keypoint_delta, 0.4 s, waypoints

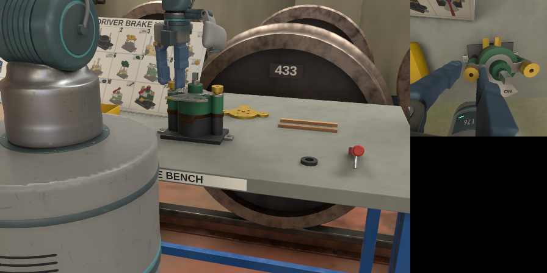R -66 262 1141, 1 100 -1, 81 -1 -59, 35. Camera 1251, 0 33 94, 100 -1 0

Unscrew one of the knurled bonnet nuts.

R498498495513500508488501494
